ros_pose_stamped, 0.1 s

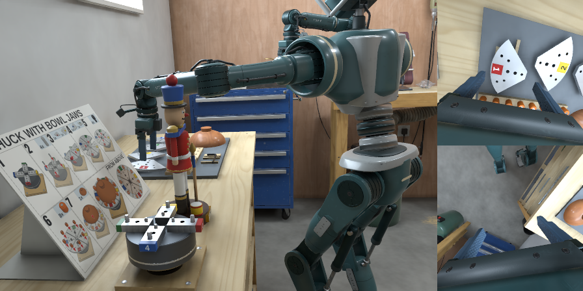R 402 -108 283, 0 0 -100, 0 100 0, 110. L 426 580 72, 10 3 -99, 70 -71 5, 102. Base. Camera -669 1121 403, 77 -59 -26, -62 -78 -6
right_pose: {position: {x: 0.4022, y: -0.1082, z: 0.2831}, orientation: {x: 0.001, y: 1.000, z: 0.000, w: 0.000}}
right_gripper: {position: 0.1100}
left_pose: {position: {x: 0.4263, y: 0.5801, z: 0.0721}, orientation: {x: 0.924, y: 0.379, z: 0.053, w: 0.005}}
left_gripper: {position: 0.1016}
base: {forward: 0.0000, left: 0.0000, turn_left: 0.000}

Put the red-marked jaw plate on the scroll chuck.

right_pose: {position: {x: 0.4021, y: -0.1082, z: 0.2831}, orientation: {x: 0.001, y: 1.000, z: 0.000, w: 0.000}}
left_pose: {position: {x: 0.4331, y: 0.5848, z: 0.0578}, orientation: {x: 0.925, y: 0.376, z: 0.054, w: 0.005}}
base: {forward: -0.0001, left: 0.0001, turn_left: 0.000}
